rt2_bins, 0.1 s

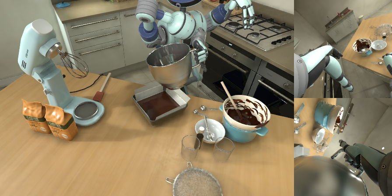R 474 -249 253, 26 -95 -19, 97 25 9, 0, tips 65 98 76, 23 47 56, 5 45 53, -12 42 47. L 470 -7 395, 0 0 -100, -100 -9 0, 96, tips 15 12 123, 21 -106 124, 4 -106 125, -13 -107 122. Camera 1122 -806 780, -67 33 -66, 47 88 -3

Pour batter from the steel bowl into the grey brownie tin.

0 128 128 128 128 129 128 255 128 128 128 128 128 128 128 128 128 128 128 128 128 128 128 128 128 128 0 128 128 128 128 128 128 128 128 128 128 128 128
